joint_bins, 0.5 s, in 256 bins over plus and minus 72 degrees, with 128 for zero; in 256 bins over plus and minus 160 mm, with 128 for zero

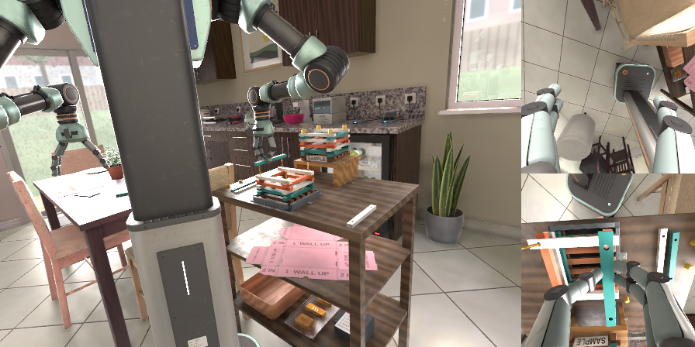R joints -35 41 128 33 -86 -6, 247 -336 161, 0 0 -100, 87 50 0, 13, tips 0 -16 145, 12 15 146, -12 15 146. L joints -29 35 138 31 -102 116, 259 299 220, 0 0 -100, 0 -100 0, 126, tips 0 75 145, 12 -74 147, -12 -74 147. Torso joints 929. Base. Camera -782 -53 385, 94 -23 -26, -26 -96 -9

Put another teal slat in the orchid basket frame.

129 123 125 125 128 124 0 128 128 128 128 128 128 128 128 128 128 128 128 128 128 128 255 128 128 128 128 128 128 128 128 128 128 128 128 128
